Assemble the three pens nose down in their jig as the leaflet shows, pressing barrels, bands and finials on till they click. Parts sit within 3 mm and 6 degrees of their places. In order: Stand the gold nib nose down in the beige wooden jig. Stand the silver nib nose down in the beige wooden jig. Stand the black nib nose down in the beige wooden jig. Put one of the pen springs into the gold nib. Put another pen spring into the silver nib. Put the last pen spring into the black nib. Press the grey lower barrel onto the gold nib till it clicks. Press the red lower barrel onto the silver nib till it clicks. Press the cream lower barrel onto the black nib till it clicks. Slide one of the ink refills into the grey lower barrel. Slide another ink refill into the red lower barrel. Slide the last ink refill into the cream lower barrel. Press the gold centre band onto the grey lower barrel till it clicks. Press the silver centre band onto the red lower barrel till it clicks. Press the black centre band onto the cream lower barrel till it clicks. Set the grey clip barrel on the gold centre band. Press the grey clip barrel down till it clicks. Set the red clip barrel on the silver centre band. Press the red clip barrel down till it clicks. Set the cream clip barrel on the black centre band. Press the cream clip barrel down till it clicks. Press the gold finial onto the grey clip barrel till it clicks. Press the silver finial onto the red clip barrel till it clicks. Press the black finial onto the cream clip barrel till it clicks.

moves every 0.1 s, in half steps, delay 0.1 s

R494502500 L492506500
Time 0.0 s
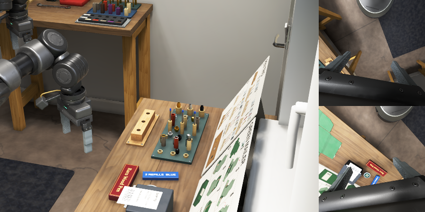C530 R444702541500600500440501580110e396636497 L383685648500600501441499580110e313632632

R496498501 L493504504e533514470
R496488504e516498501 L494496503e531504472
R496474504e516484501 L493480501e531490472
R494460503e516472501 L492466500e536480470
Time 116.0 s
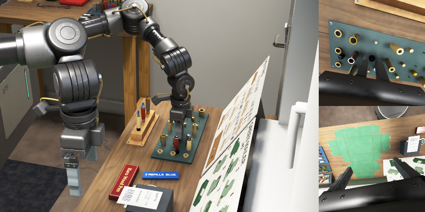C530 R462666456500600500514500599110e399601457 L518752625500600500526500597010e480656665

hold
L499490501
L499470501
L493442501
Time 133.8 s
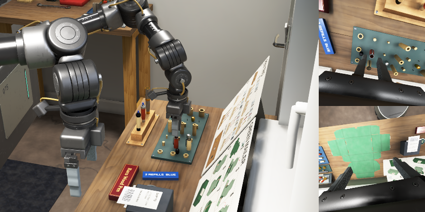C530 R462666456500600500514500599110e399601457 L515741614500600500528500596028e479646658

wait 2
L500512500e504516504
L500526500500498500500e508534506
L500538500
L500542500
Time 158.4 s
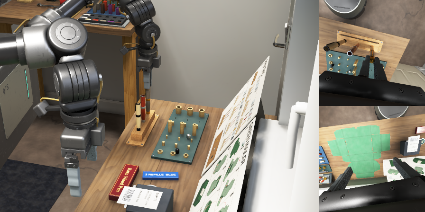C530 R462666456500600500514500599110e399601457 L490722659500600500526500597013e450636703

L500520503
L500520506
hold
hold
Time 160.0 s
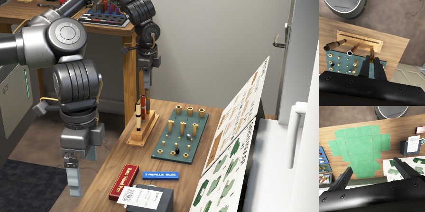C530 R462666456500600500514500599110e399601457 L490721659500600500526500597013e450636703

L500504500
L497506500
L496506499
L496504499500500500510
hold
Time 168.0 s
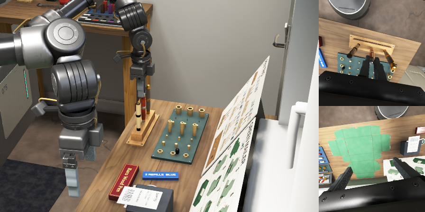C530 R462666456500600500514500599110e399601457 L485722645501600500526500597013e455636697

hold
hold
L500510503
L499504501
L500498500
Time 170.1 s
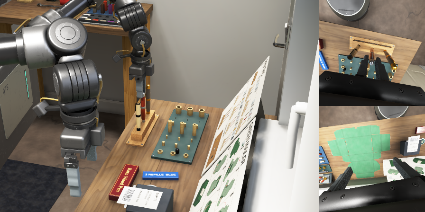C530 R462666456500600500514500599110e399601457 L484722645500600500529500596023e455635696

L500490500
L500472500
L510456490500492500500
L523448472500478500500
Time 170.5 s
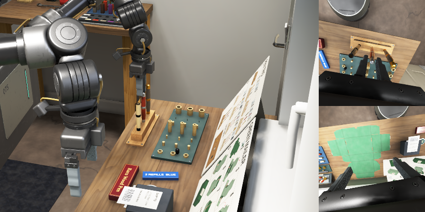C530 R462666456500600500514500599110e399601457 L486716644500600499525501597023e454633696

L540454449500472500500
L554470432501474501500
L563486424501478501500
L565494418500484500500e549488407
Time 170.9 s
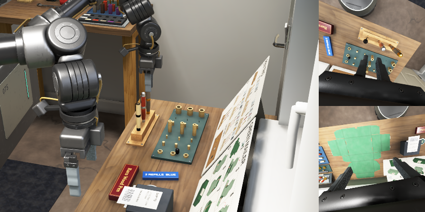C530 R462666456500600500514500599110e399601457 L496711630499600500508500600023e461628682

L565498418499488499500e543492407
L567500417499490499500
L567508420501490499500
L561518425500490500500
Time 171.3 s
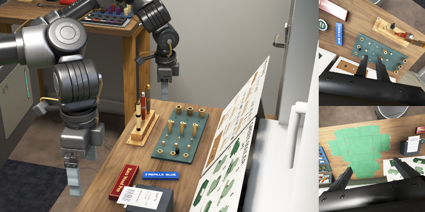C530 R462666456500600500514500599110e399601457 L508711616500600500502500600023e470628662

L553534437499488499503
L540550452499488499500
L526564469500488497500
L514570486500492497500e521542482
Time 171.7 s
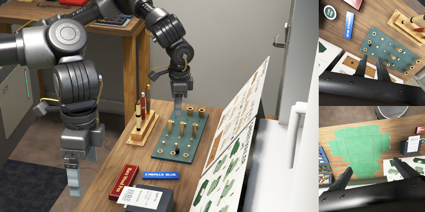C530 R462666456500600500514500599110e399601457 L517722605500600500493500600026e476635650

L506574494500494500500e518542496
L501574499e518546502
L500574500e520560509
L499574501e518564510
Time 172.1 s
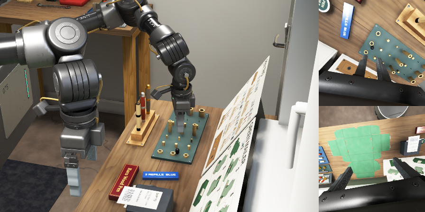C530 R462666456500600500514500599110e399601457 L517735604500600500491500600026e480645649

L500564503e513550507
L500552500e508534500
L500534500
L499516499
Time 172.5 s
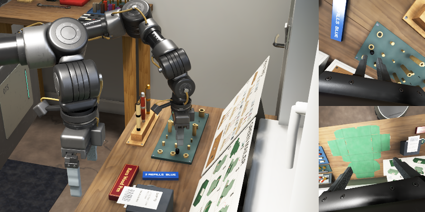C530 R462666456500600500514500599110e399601457 L517747604500600500491500600026e482653649

hold
hold
hold
L500514500
L500528500
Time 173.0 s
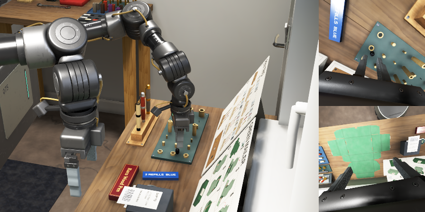C530 R462666456500600500514500599110e399601457 L517748604500600500491500600026e482654649

L499538501e507540507
L500534500
L501522501
L500510500
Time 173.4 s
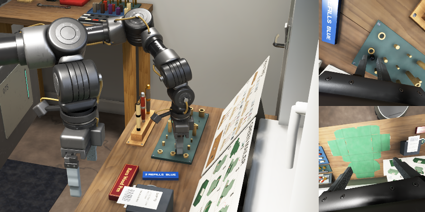C530 R462666456500600500514500599110e399601457 L517754604500600500491500600026e484661650

hold
hold
hold
L501500501500500500474
hold
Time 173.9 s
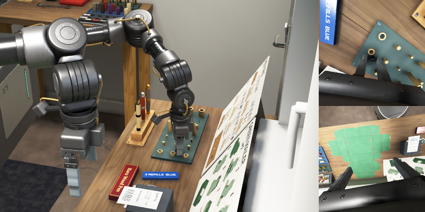C530 R462666456500600500514500599110e399601457 L517755604500600500491500600026e484661650

hold
hold
hold
hold
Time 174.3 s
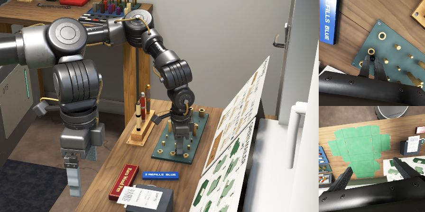C530 R462666456500600500514500599110e399601457 L517755604500600500491500600012e484661650

L499488501
L499470501499502499500
L494446503499508499500
L486422508500514500500
L472408520501518501500
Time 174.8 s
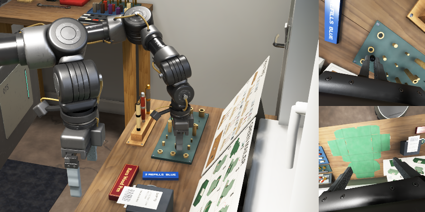C530 R462666456500600500514500599110e399601457 L516745605500600499496501600013e482654653

L457408531500518500500e473432547
L443418545500518500500e466434562
L432428553500518500500e456428569
L423442559500518503500e453440572
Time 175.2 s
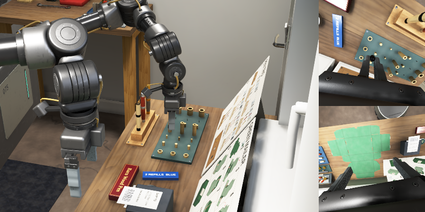C530 R462666456500600500514500599110e399601457 L508730612501600500507500600013e475641664

L419450560500516503500e452454576
L420458559501518501500e453468575
L425464558501520501500e449464568
L436476549501516501500e452464551
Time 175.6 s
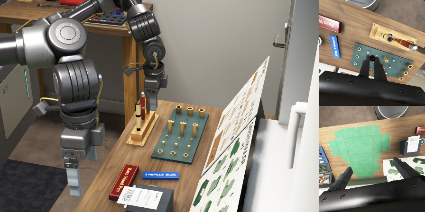C530 R462666456500600500514500599110e399601457 L492720624501600500520500598013e465632679

L452488537500510503500e464478538
L469498522
hold
hold
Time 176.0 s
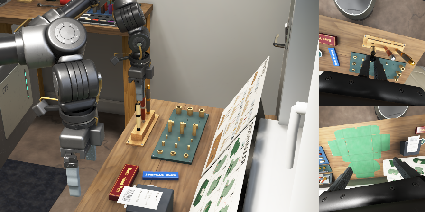C530 R462666456500600500514500599110e399601457 L483717630500600500526500597013e460630685

hold
L499500499
hold
L500510500
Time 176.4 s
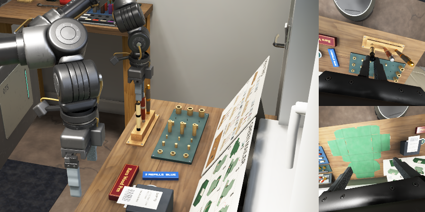C530 R462666456500600500514500599110e399601457 L483718630500600500526500597013e461630685

L500518500
L500520500
L500516500
L500514500
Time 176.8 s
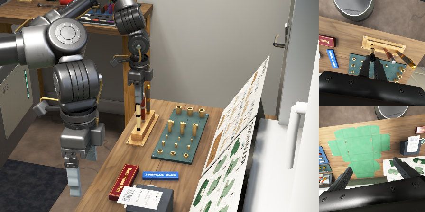C530 R462666456500600500514500599110e399601457 L483721630500600500526500597013e462632685

L500514500
L501514501
L501518504
L501520504
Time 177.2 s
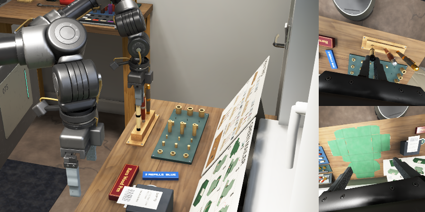C530 R462666456500600500514500599110e399601457 L483722630500600500526500597013e463633685

hold
hold
L501510501
L501502501
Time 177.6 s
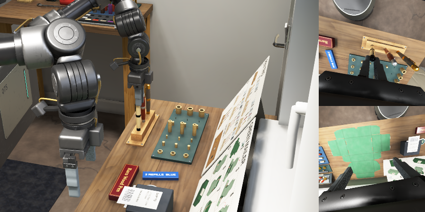C530 R462666456500600500514500599110e399601457 L483722630500600500526500597013e463633685

L500496500
L500492500
L499492499
L499494499
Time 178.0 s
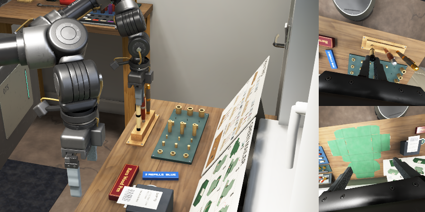C530 R462666456500600500514500599110e399601457 L484722630500600500526500597013e462633685

hold
hold
hold
L500502500
L500504500
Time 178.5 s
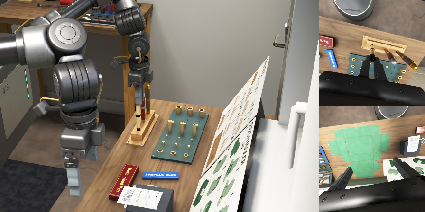C530 R462666456500600500514500599110e399601457 L483721630500600500526500597013e462632685

L500506500
L500504500500500500510
hold
hold
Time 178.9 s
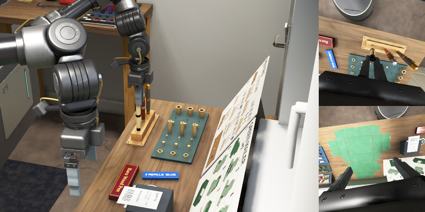C530 R462666456500600500514500599110e399601457 L484722630500600500526500597018e463633685

hold
hold
L499492501
L494484503
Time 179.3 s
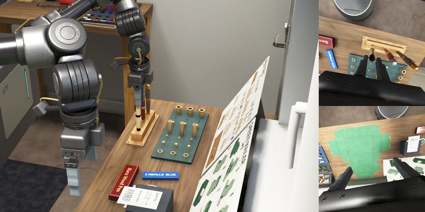C530 R462666456500600500514500599110e399601457 L483722630500600500526500597023e462633685

L493480501
L493482501
L496488501e492486500
hold
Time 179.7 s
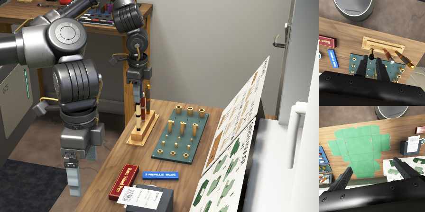C530 R462666456500600500514500599110e399601457 L482718631500600500526500597023e460630686

hold
hold
L500500500500500500477
hold
hold
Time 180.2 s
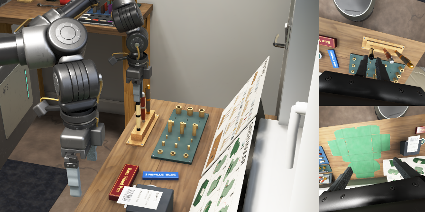C530 R462666456500600500514500599110e399601457 L482718631500600500526500597007e460630685

hold
hold
L499506501
L499512501
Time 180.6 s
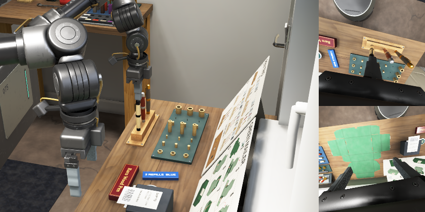C530 R462666456500600500514500599110e399601457 L482718631500600500526500597000e460630685

L500516503
L500518503
L501524504
L503528506
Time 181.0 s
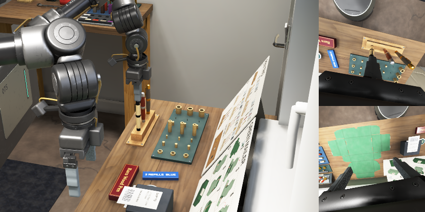C530 R461666456500600500514500599110e399601457 L482719630500600499526500597000e461631686

L504528507
L501528507
hold
hold
